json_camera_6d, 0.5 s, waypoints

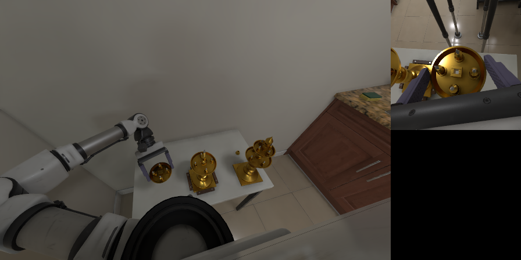R -147 176 549, 37 92 13, -85 40 -34, 93. Base. Head -14 48. Camera 748, 0 -67 -74
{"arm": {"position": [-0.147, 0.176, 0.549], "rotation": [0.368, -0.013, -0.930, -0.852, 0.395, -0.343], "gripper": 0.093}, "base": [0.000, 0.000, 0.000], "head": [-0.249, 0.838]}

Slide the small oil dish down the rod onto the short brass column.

{"arm": {"position": [-0.048, 0.079, 0.492], "rotation": [0.359, -0.017, -0.933, -0.857, 0.390, -0.337], "gripper": 0.080}, "base": [0.000, 0.000, 0.000], "head": [-0.250, 0.839]}
